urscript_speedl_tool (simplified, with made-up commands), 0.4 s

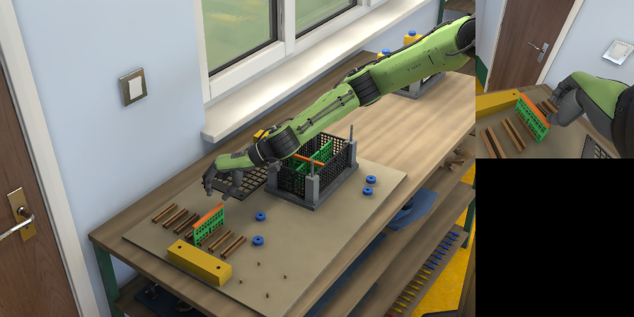R -104 901 1200, -39 92 -9, -91 -37 16, 26, tips 15 27 125, 24 67 125, 6 67 126, -10 40 66. Base. Camera 1037, -3 55 83, 100 6 0

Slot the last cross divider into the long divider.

speedl(in_tool([0.024, 0.016, 0.031, 0.39, -0.31, 0.89]), a=5)
rq_move(187)
set_thumb([0.000, 0.000, 0.000])
set_index([0.000, 0.000, 0.000])
set_middle([0.000, 0.000, 0.000])
set_ring([0.000, 0.000, 0.000])
set_base([0.000, 0.000, 0.000])
